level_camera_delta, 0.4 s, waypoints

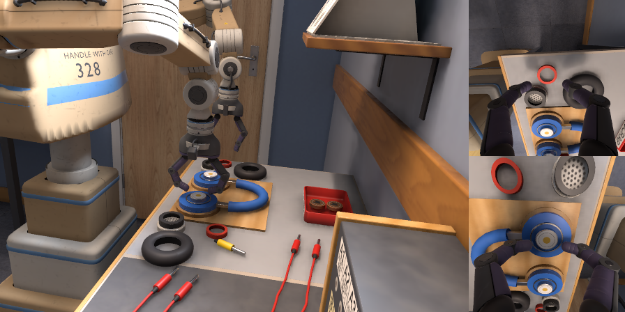R -60 380 788, 0 100 0, -99 0 16, 44, tips 0 -30 130, 0 30 131. L -4 359 1086, 0 100 0, 99 0 -16, 51, tips 0 34 146, 0 -34 147. Base. Camera 419, 2 34 94, 100 -6 0

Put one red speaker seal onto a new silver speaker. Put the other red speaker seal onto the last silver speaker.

R499479500500500500501t500500500i500499500 L500500500500500500501t500500500i500499500 B500500500
